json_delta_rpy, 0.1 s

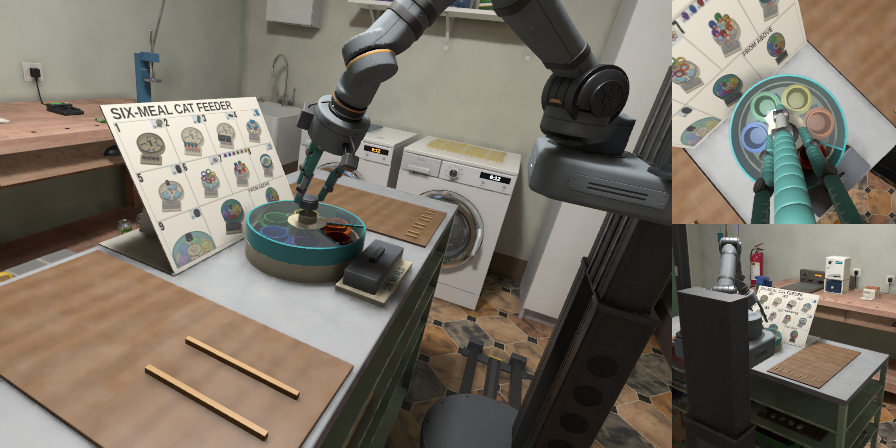R 564 297 144, 39 -24 -89, -8 -97 22, 48. Base. Camera 223 1006 409, 33 -86 -39, -91 -40 13

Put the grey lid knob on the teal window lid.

{"arm": {"position": {"x": -0.4, "y": 0.3, "z": 1.0}, "grip": 0.30}}
